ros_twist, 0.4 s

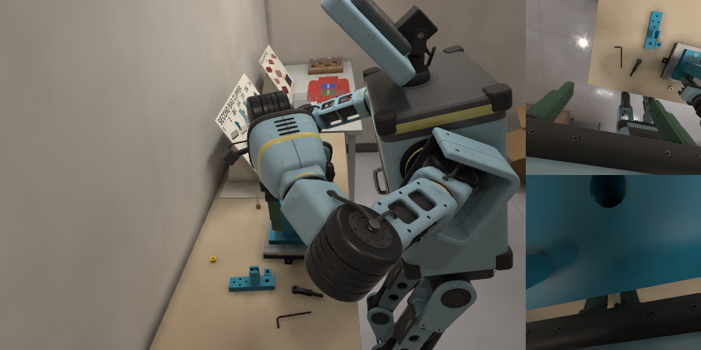R 310 -60 66, 24 -1 -97, -1 -100 0, 16. L 330 259 383, -2 1 -100, -1 -100 -1, 110. Base. Camera 223 896 851, 18 -84 -52, -98 -14 -11

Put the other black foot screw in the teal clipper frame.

right_twist: {linear: {x: -0.034, y: -0.033, z: 0.086}, angular: {x: 0.00, y: 0.00, z: -0.02}}
right_gripper: {position: 0.016}
left_twist: {linear: {x: 0.000, y: 0.000, z: 0.000}, angular: {x: 0.00, y: 0.00, z: 0.00}}
left_gripper: {position: 0.110}
cmd_vel: {linear: {x: 0.000, y: 0.000}, angular: {z: 0.000}}
